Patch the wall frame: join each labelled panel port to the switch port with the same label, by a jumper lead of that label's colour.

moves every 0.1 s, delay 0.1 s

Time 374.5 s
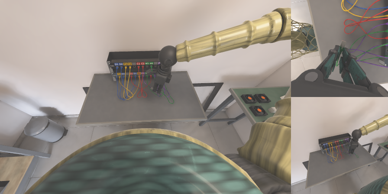C554 R513621356489599506549500587011e629518331 E497554

R475495547502542503500e466485517
R481496552503542503500e466487516
R484496555503542502500e465488516
R486498555503541501500e463490516
R489503551503536500500e464494516
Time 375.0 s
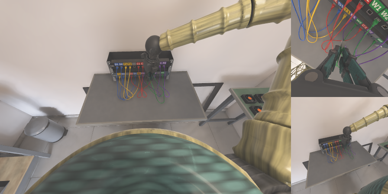C554 R502619383495599516596501527011e610511340 E497554

R492509543503530500500e468498515
R496513532503522500500e476502513
R499513523502515500500
R500509516501508500500
R500505511501504500500
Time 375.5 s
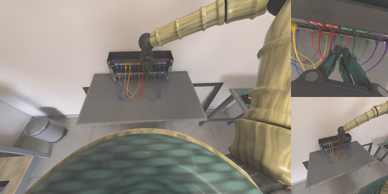C554 R500625399502598520600500490011e598512346 E497554

R500502507
R500501505
R499500504
hold
R499500501
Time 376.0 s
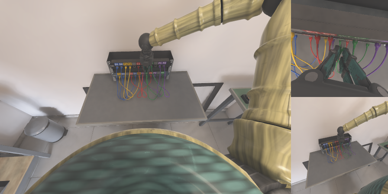C554 R500625402502598521599500489011e597513347 E497554

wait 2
R500499500
R500500501500501500500
R499500502
R499500503500501500500
R499500503
